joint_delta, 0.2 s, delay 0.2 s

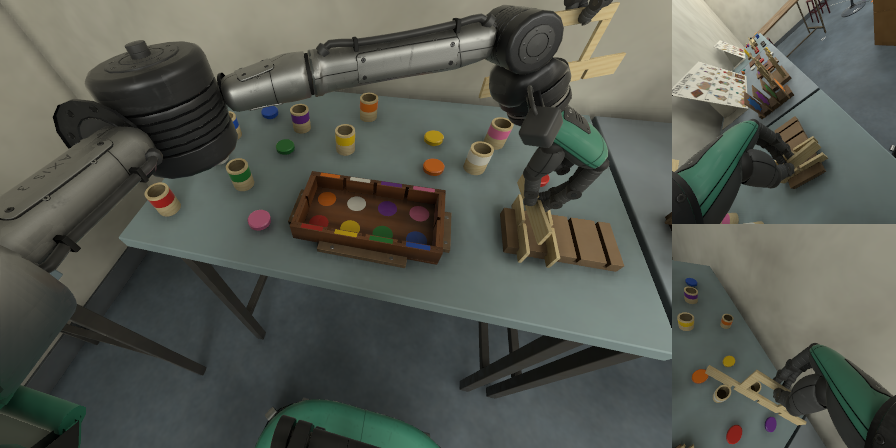R joints 108 38 -75 70 86 -74 6, 668 -172 263, -1 1 -100, 89 46 -1, 1, tips 16 38 124, 24 53 126, 6 54 125, -10 42 56, -22 41 51. L joints 94 8 -84 77 97 -58 -23, 486 -172 100, -1 -2 -100, -3 100 -2, 0, tips 16 -40 125, 24 -55 125, 6 -54 126, -10 -40 58, -21 -40 52. Torso joints 194. Base. Camera 158 20 430, 56 18 -81, 24 -97 -5

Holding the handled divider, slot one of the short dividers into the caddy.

R501500500501500499501499t502511496i498494498m500495498r500500500l501499500 L478694521668525485479501t501488496i499505498m500508496r499498498l500499499 B500500500
